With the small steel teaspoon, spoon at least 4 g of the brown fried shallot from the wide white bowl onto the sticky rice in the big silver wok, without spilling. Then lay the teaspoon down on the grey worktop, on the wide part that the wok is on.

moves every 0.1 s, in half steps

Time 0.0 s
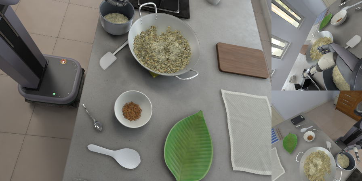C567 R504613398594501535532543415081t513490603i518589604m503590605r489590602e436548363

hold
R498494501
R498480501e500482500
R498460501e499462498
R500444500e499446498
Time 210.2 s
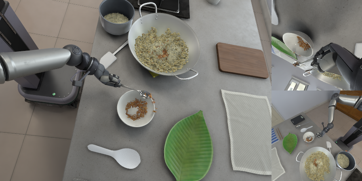C567 R510644312595494470510599512000t515533591i516543592m506537553r492537547e415584290

R521460574500488496500
R522462581499488498500
R523466589497486504500
R526470594495484507500
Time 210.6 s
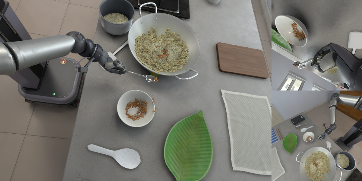C567 R513638325597493476510599513000t515533591i516543592m506537553r492537547e421582293

R528472598494484510500
R529472600495484512500
R528472598494484514500
R526476590487484524500
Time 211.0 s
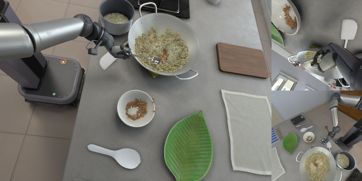C567 R518634341599499485503599510000t515533591i516543592m506537553r492537547e431576299

R524480582480484537500
R524484573473486549500
R524488568467486556500
R525488566463484561500
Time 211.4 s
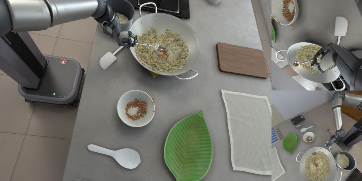C567 R522632353598520492480598496000t515533591i516543592m506537553r492537547e441566312

R525490561460482560500
R521490543458476556500
R516490523454472551500
R512490507451468546500
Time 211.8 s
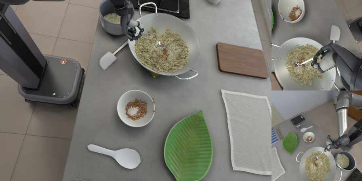C567 R526632360588548495453583470000t515533591i516543592m506537553r492537547e449562328

R513490500448464543500
R515490499448464543500
R516492501447464542500
R520492504447464542500
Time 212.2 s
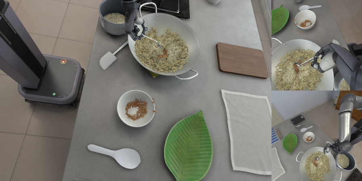C567 R529631360575566494445557439000t515533591i516543592m506537553r492537547e453563338

R521494506449464541500
R520492508456468537500
R515490508462472532500
R511486504474480524500
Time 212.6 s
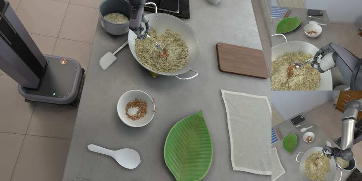C567 R532630361561578488449527418000t515533591i516543592m506537553r492537547e457567350

R505480496484488517500
R491464473493504508500
R476448447496518500500
R461436421497528495500
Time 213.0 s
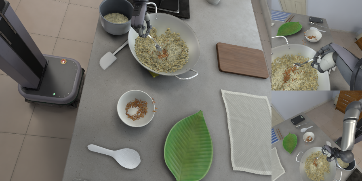C567 R531626357555582483449517416000t515533591i516543592m506537553r492537547e456566351

R453436403500536491500
R446454390500538491500
R446476380498538492500
R445496373496538493500
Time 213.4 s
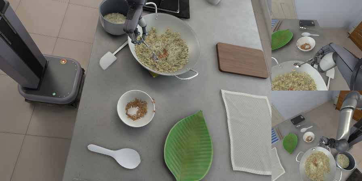C567 R523618340555579472434520427000t515533591i516543592m506537553r492537547e452559339

R447508373496538493500
R448524376496536493500
R453542381496536495500
R457566390496536495500
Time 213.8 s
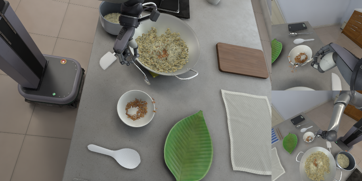C567 R515621319550576460421521442000t515533591i516543592m506537553r492537547e447558327

R462582399496534495500
R468584411496530495500
R474572428496524497500
R482546455497516499500
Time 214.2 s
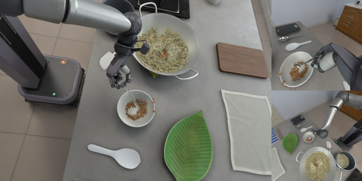C567 R510634303544574450413522456000t515533591i516543592m506537553r492537547e447565321

R489522478
R495506494499504498500
hold
hold
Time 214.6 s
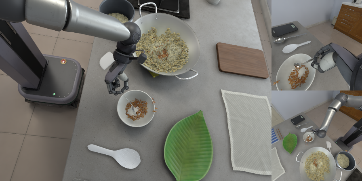C567 R509637300542574448411522460000t515533591i516543592m506537553r492537547e447567320

hold
hold
R494508501493490499500
R489520496484478499500
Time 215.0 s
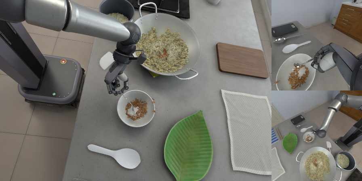C567 R509638300543573447412522459000t515533591i516543592m506537553r492537547e447567320

R485532492476468496500
R481540489473464495500
R480542487471462494500
R481544485471462496500
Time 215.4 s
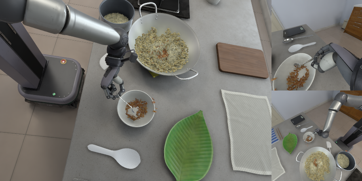C567 R507643298554565447421517441000t515533591i516543592m506537553r492537547e447567319

R485542487479470497500
R489540492488480497500
R500536504498492496500
R512528514506500495500
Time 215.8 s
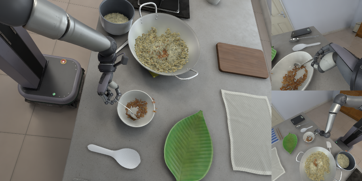C567 R505649296562559449430512429000t515533591i516543592m506537553r492537547e447569319

R525518528513504491500t502516489i503485489
R531506536519506489500
R533500540522514487500
R529496541524522486500
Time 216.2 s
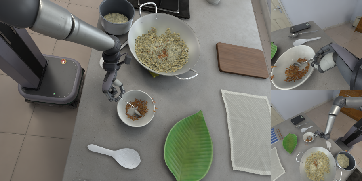C567 R510653301564560452429522433000t515533591i516543592m506537553r492537547e449572321

R526496539523530484500
R523496538523536484500
R521498534523538482500
R519498531522540481500
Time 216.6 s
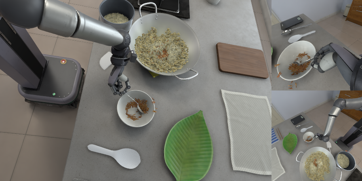C567 R513652306561561449422534448000t515533591i516543592m506537553r492537547e451575323

R519498526521540479500
R519496526518540478500
R520494523520538477500
R519494522519534475500
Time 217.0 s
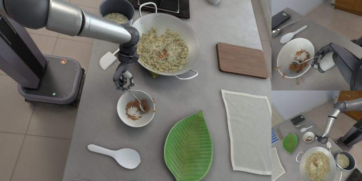C567 R517652309556561443417549471000t514533591i516544592m506537553r492537547e453578326

R512496514519524471500
R502500508520514463500
R495500503520508459500
R491502500522504458500
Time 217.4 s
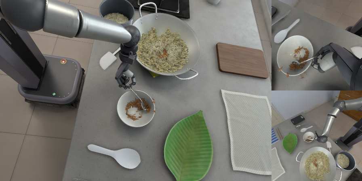C567 R519652311559557443426567489000t514533591i516544592m506537553r492537547e451576322

R492502502522504458500
R492504502525506459500
R493502504525508459500
R495500503527508460500
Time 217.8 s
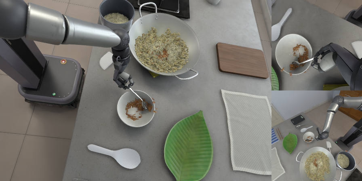C567 R518653311570549447443582501000t514533591i516544592m506537553r492537547e445573314

R493498504525510459500
R492498502522510458500e459506453
R487496502516510456500
R487496500514510455500
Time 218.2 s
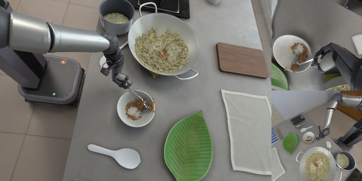C567 R517652312577538449464592515000t514533591i516544592m506537553r492537547e438573306

R484496499508506454500
R484494499503504452500
R483494497497500453500
R485488496492498453500
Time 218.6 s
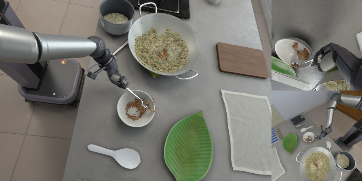C567 R515651311583519447489598519000t514533591i516544592m506537553r492537547e432576300

R486482494487494460500
R488478493483494466500
R491480495487496478500
hold
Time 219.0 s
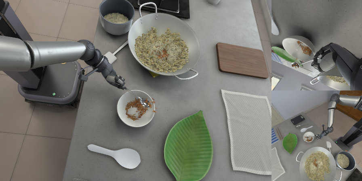C567 R513648310586499449509599512000t514533591i516544592m506537553r492537547e428580297

hold
hold
hold
hold
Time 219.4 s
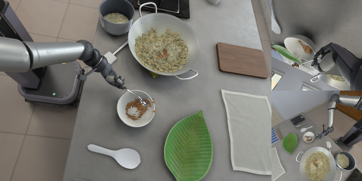C567 R513647309586496449511599511000t514533591i516544592m506537553r492537547e428580296

hold
hold
hold
hold
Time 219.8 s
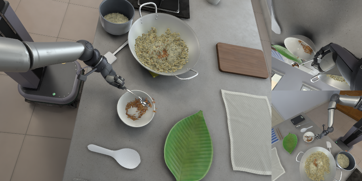C567 R513647309586496449510599511000t514533591i516544592m506537553r492537547e428580296

hold
hold
hold
hold
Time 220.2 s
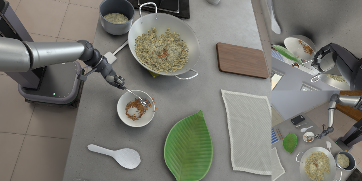C567 R513647309586496449510599511000t514533591i516544592m506537553r492537547e428580296

hold
hold
hold
hold
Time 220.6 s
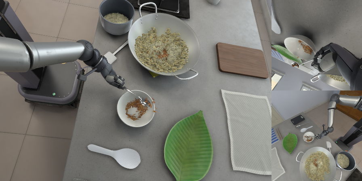C567 R513647309586496449510599511000t514533591i516544592m506537553r492537547e428580296

hold
Rt504515490
hold
hold
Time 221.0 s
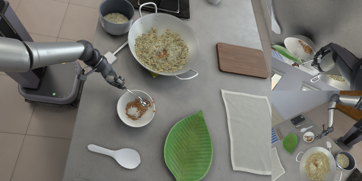C567 R513647309586496449510599511000t514533591i516544592m506537553r492537547e428580296

hold
hold
hold
hold
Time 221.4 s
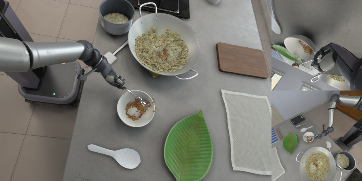C567 R513647309586496449510599511000t514533591i516544592m506537553r492537547e428580296

hold
hold
hold
hold
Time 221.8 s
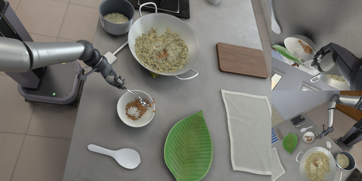C567 R513647309586496449510599511000t514533591i516544592m506537553r492537547e428580296

hold
hold
hold
hold
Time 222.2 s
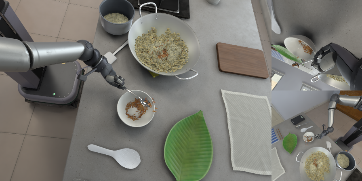C567 R513647309586496449510599511000t514533591i516544592m506537553r492537547e428580296

hold
hold
hold
hold
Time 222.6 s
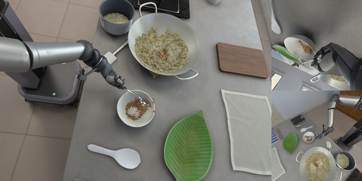C567 R513647309586496449510599511000t514533591i516544592m506537553r492537547e428580296

hold
hold
hold
hold
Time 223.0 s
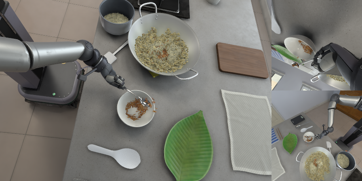C567 R513647309586496449510599511000t514533591i516544592m506537553r492537547e428580296

hold
hold
hold
hold
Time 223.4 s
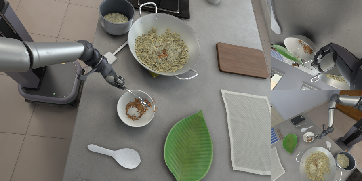C567 R513647309586496449510599511000t514533591i516544592m506537553r492537547e428580296

R503490512499496498500
R508482525499492498500
R514470542498486496500
R517462554498482496500
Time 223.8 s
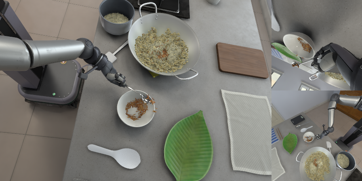C567 R514646311587496451511599511000t514533591i516544592m506537553r492537547e428580297

R519458562497480495500
R521458565498478496500
R523462574498476501500
R525466579498474505500
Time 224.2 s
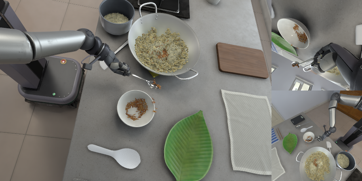C567 R518639323593494463511599511000t514533591i516544592m506537553r492537547e430577299

R528468584495474509500
R531470585495472512500
R531470585492472515500
R531472581491472522500
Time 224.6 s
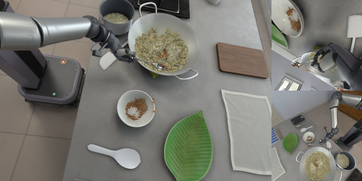C567 R523635336597498477504599510000t514533591i516544592m506537553r492537547e435572304

R527478574484474535500
R526484563476478547500
R526486558467480556500
R530486557465480560500
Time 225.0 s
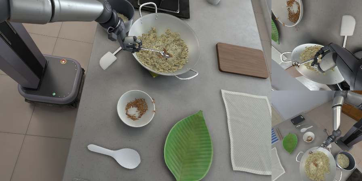C567 R527632347598519489481598497000t514533591i516544592m506537553r492537547e442561316

R529488550463478561500
R524490540459474558500
R518492523456470555500
R513490509451466551500
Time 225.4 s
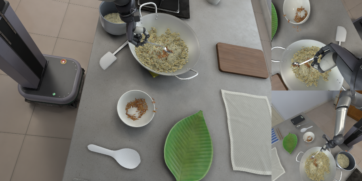C567 R532632354588547494454584471000t514533591i516544592m506537553r492537547e449559331

R513490500449464545500
R515490499448462543500
R516492501447462542500t505515490
R520492504447464542500
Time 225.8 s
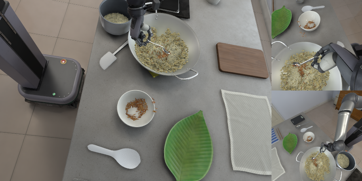C567 R534631353575566494445558440000t514533591i516544592m506537553r492537547e454562340

R520494508447464542500
R520492510450466540500
R518490509462472532500
R511486504474480524500
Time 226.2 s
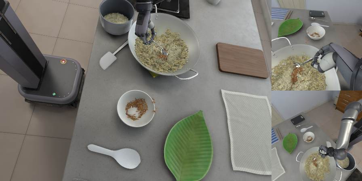C567 R537631354562577488448529420000t515533591i516544592m506537553r492537547e457569352

R500476491486492516500
R488464475491504509500
R469446451496518500500
R453434427497530495500
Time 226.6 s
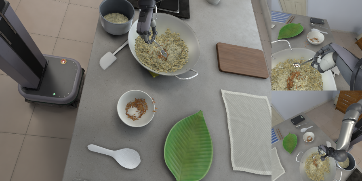C567 R536626351555582482448517416000t515533591i516544592m506537553r492537547e457568353

R441438406499538489500
R434456392499542489500
R431480382498542492500
R431500378496542493500
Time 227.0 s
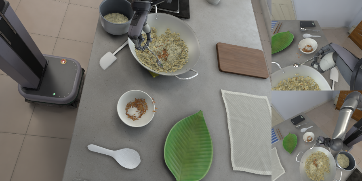C567 R527618334554578470432520429000t515533591i516544592m506537553r492537547e452559341

R434520379495540494500
R438540383495540494500
R445564391496538495500
R449584400496536495500
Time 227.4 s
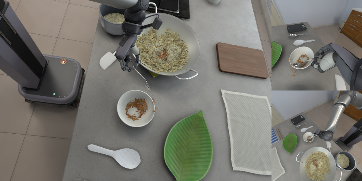C567 R517623314549576457419521445000t515533591i516544592m506537553r492537547e449558330

R457586416496532495500
R465576433496528497500
R477548458
R488524479499510498500
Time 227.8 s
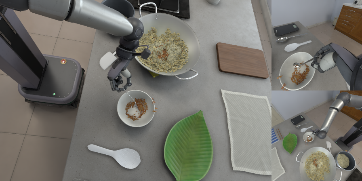C567 R511636301542574448411521459000t515533591i516544592m506537553r492537547e449565325

hold
hold
hold
hold
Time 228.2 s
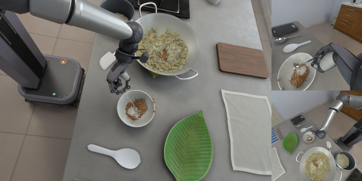C567 R510637300542574447411522460000t515533591i516544592m506537553r492537547e449566325

R498500505499500503500
R492510524499504512500
R485522543497508521500
R483534551494510525500
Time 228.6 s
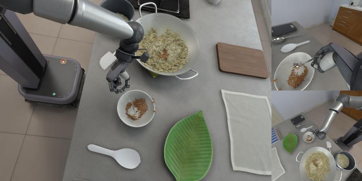C567 R510638302539575447410519461000t515533591i516544592m506537553r492537547e451568327

R484538545495510522500
R491538531498508514500
R501534520500508504500
R519526520502510495500
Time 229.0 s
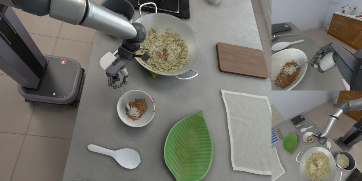C567 R507645308527578443406508465000t515533591i516544592m506537553r492537547e455574333

R532518524505512487500
R536512524506508479500
R532508520505500473500
R515506508505488469500
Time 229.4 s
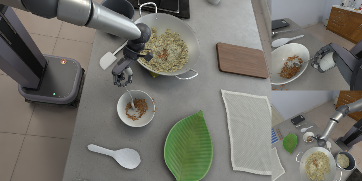C567 R513648312531577444406517471000t515533591i516544592m506537553r492537547e457579336

R499506498507480465500
R485504487510472466500
R476506483513466467500
R474508479514464469500
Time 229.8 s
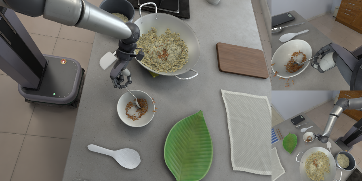C567 R513649310552571453415535460000t515533591i516543592m506537553r492537547e452570327

R474508479516464470500
R477508480518468469500
R480508481521474470500
R484508486525482470500
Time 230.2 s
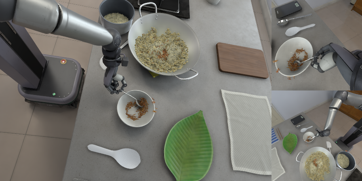C567 R510651307571564470432553450000t515533591i516543592m506537553r492537547e443564316

R488508490532492469500
R492508493534498470500
R496506495537502471500
R496504497539504474500
